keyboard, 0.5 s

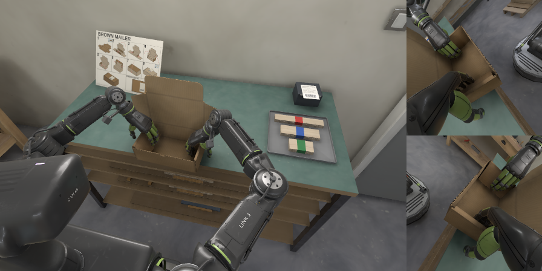R -24 742 576, 14 99 -4, -96 15 25, 59, tips 15 10 124, 21 84 126, 4 84 126, -12 85 121, -28 86 110. L -280 715 644, -19 98 6, -95 -20 25, 75, tips 15 -13 125, 21 -102 125, 4 -106 125, -13 -100 121, -27 -89 109. Base. Camera 1564, -1 73 68, 100 2 0

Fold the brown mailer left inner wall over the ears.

R> z4 middle 1 0 -1 L> d7 f3 s1 l2 x16 thumb 0 -1 -1 index 0 8 1 middle 0 7 0 ring 1 2 1 little 0 -9 -1
